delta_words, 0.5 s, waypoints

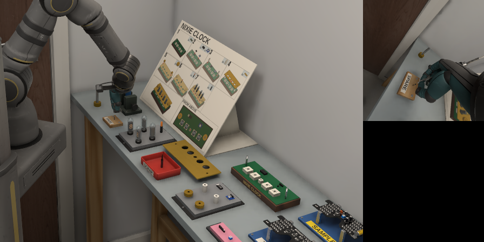R -157 819 1625, 0 100 0, -26 0 96, 0, tips 15 30 90, 16 44 91, 6 37 56. Camera 1659, 3 46 89, 100 -6 0

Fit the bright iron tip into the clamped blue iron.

R right 6 up 160 away 17 tipnear 1 cw 2 open 1t501503499i500498499m500500501
